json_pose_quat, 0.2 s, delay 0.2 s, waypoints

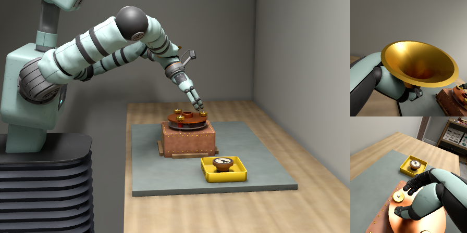R 555 -111 1005, 48 11 -87, 2 -99 -11, 33, tips 12 16 104, 20 62 105, 5 62 105. L 498 303 1079, 0 -95 -31, -100 0 0, 27, tips 13 -19 105, 20 -58 105, 6 -60 105. Base. Camera 349 -1661 1363, 8 97 -25, 100 -9 -1
{"right": {"position": [0.555, -0.111, 1.005], "rotation": [0.057, -0.967, 0.006, -0.250], "gripper": 0.033, "thumb": [0.012, 0.016, 0.104], "index": [0.020, 0.062, 0.105], "middle": [0.005, 0.062, 0.105]}, "left": {"position": [0.498, 0.303, 1.079], "rotation": [0.414, 0.572, -0.572, 0.417], "gripper": 0.027, "thumb": [0.013, -0.019, 0.105], "index": [0.020, -0.058, 0.105], "middle": [0.006, -0.060, 0.105]}, "base": [0.000, 0.000, 0.000]}

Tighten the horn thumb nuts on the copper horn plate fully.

{"right": {"position": [0.568, -0.119, 0.996], "rotation": [0.070, -0.968, -0.073, -0.229], "gripper": 0.034, "middle": [0.006, 0.062, 0.105]}, "left": {"position": [0.498, 0.304, 1.079], "gripper": 0.013, "thumb": [0.013, -0.031, 0.102], "index": [0.019, -0.052, 0.104], "middle": [0.006, -0.053, 0.103]}, "base": [0.000, 0.000, -0.001]}
